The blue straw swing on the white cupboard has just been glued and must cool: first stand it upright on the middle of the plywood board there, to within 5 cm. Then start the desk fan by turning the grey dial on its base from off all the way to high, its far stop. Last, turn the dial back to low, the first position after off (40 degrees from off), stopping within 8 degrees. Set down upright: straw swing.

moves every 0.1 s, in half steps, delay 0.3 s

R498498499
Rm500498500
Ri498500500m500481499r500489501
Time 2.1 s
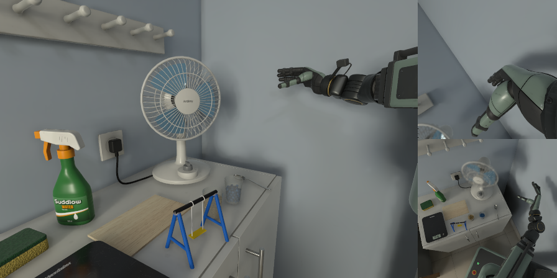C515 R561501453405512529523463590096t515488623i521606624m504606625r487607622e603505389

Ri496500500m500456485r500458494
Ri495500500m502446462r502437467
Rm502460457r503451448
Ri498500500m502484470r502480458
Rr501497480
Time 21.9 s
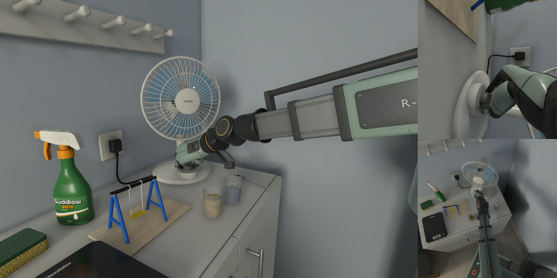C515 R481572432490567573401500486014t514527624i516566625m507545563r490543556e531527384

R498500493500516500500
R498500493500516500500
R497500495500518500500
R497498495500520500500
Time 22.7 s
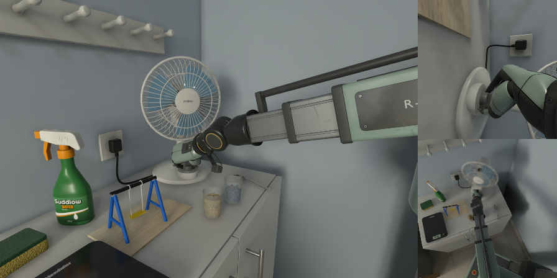C515 R481571432505567574400500506014t515527624i516566625m507545563r490543556e524528379

R494498495500540500500
R492498497500544500500
R492498497500546500500
R492498497500546500500
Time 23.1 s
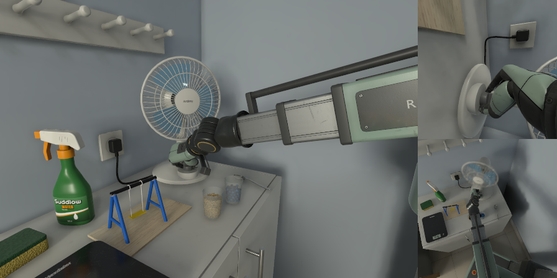C515 R481572432520567572403500526014t515527624i516566625m507545563r490543556e518528376

R491498498501546498500
R491498498501546498500
R491498498500542500500
R492498497500534500500
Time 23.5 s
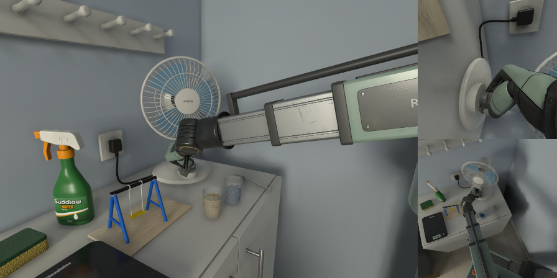C515 R481571432539567563415500552013t515527624i516567625m507545563r490543556e507528374

R492498497500522500500
hold
hold
hold
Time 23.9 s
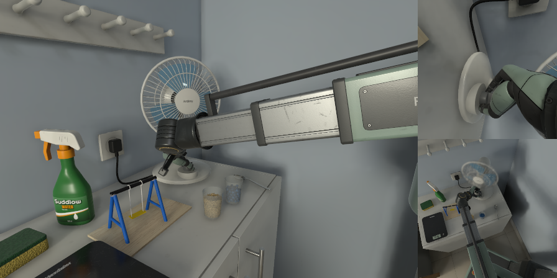C515 R481571432553567552430500571013t516528624i516567625m507545563r490543556e495529375

hold
hold
hold
Rt506524492i503476492
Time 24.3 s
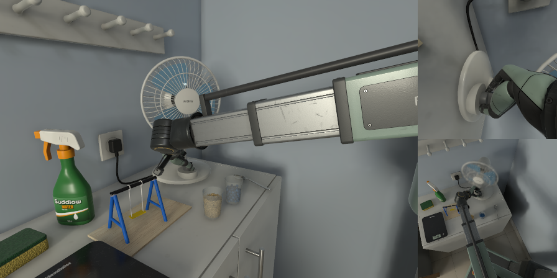C515 R481571432556567549435500576013t515527624i516567625m507545563r490543556e493529376

hold
hold
hold
hold
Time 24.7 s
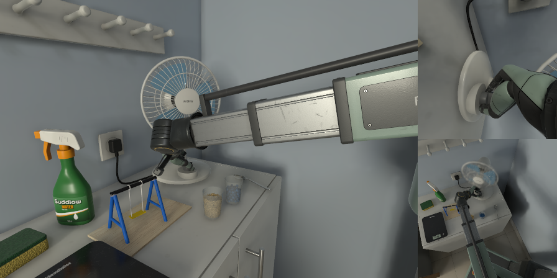C515 R481571432556567549434500576014t516527624i516567625m507545563r490543556e493529376

R498500496500492500500
R501500496500482500500
R501500496500470500500
R502500494498462499500
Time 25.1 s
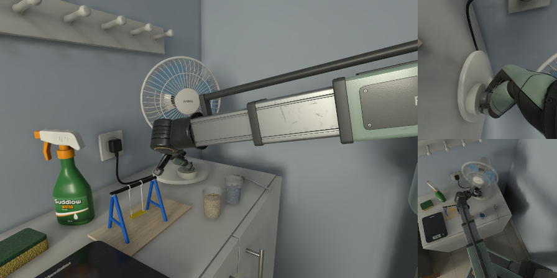C515 R481571432556567549434500576014t516527624i517566625m507545563r490543556e493529376

R502500494498458499500
R502500494500456500500
R502502494499456502500
R504502495499456502500t502523493
